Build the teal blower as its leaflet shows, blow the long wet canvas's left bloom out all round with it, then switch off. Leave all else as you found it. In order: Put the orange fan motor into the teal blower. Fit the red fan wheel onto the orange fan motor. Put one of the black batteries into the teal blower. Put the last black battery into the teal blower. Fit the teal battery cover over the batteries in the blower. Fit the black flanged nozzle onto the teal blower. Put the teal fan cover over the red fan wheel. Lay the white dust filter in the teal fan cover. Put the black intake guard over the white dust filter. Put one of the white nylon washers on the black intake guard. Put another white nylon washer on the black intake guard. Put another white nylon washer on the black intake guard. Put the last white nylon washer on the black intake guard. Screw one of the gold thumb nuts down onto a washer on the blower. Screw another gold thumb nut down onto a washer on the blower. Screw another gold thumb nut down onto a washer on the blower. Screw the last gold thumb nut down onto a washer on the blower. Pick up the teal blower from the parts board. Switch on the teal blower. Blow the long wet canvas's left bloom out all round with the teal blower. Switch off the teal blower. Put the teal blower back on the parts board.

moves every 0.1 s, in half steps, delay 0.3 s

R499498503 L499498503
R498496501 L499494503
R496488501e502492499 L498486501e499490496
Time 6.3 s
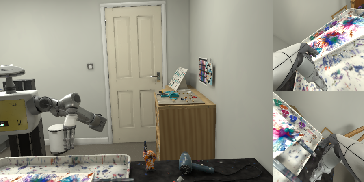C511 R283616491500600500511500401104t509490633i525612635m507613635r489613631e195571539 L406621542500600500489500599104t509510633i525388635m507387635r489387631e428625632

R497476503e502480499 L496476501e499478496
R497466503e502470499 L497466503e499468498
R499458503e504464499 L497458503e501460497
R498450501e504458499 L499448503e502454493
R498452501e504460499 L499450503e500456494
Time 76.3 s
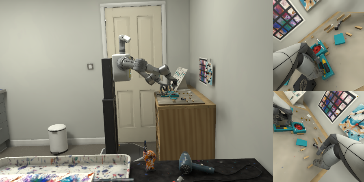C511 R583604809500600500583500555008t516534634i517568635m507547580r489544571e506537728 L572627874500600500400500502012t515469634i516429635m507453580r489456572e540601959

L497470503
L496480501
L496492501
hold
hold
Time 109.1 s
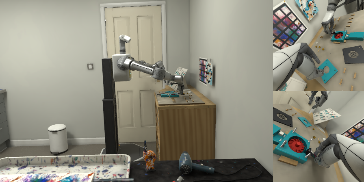C511 R616626864520596518524478595004t517541634i526562636m506560635r489547560e547560766 L586604934500600500419500559012t515470634i516429635m507453580r489456572e512558999

R499498498t495522491
R499498498t495522491
R499500498t495522491
R497500497t495522491
Rt495522491
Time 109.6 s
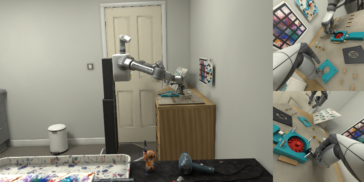C511 R616626864519597517524478595004t517541634i526562636m507560635r489547560e547560766 L586604934500600500419500559012t515470634i516429635m507453580r489456572e512558999

R497500497t495522491
R497500497497500499500t495521491
R496500499493500498500t495521491
R496498499489500499500t495523490i497484493m500493497
R496498501487500500500t496526489i496482492m500491496
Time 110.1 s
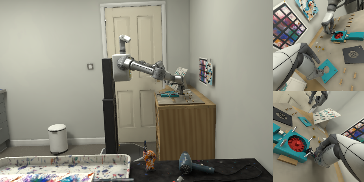C511 R616626864520597517524479595004t517541634i526562636m507560635r489547560e547560766 L586604934500600500419500559012t515470634i516429635m507453580r489456572e512558999

R496498501489500499500t496529487i496480491m499490495
R496500501492500501500t496530486m499489495
R496498501494500500500t495523490i497483493m499493496r500500499
Rt495524490
R498498501t496527488i495482492m499491495
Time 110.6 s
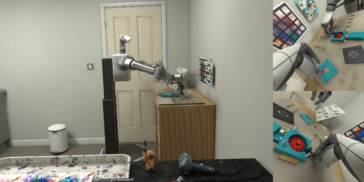C511 R616626864520598508524487596003t517541634i526562636m507560635r489547560e549559768 L586604934500600500419500559012t515470634i516429635m507453580r489456572e512558999

Rt497530486i495480491m499489495
R497498499501500496500t496527488i496482492m500491496
R493498498502500489500t494520492i496485494m500494498
R490496497503500484500t494520492m500494497
R489498498503500484500t495524490i495484493m499492496
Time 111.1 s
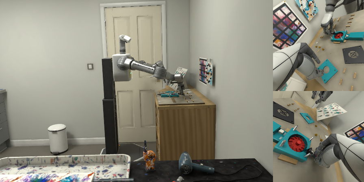C511 R617626864520598506524489596003t517541634i526561635m506560635r489547559e549559769 L586604934500600500419500559012t515470634i516429635m507453580r489456572e512558999

R491500499501500489500t496527488i496482492m499491495r500500501
R494500500501500496500t496530486i496480491m499489494
R494500500t496530486
Rt497531486
Rt497531485
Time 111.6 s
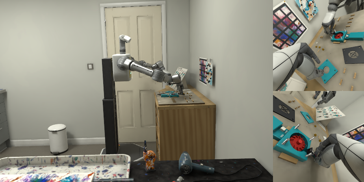C511 R616626864531595507523485596003t517541634i526561636m507560635r489547560e546564766 L586604934500600500419500559012t515470634i516429635m507453580r489456572e512558999

R493496498t497531485
R495488498t497531486
R499482498t497531486i493480491
R506482498t502522489i495489495m499491495
R518488498t502522489i494488495
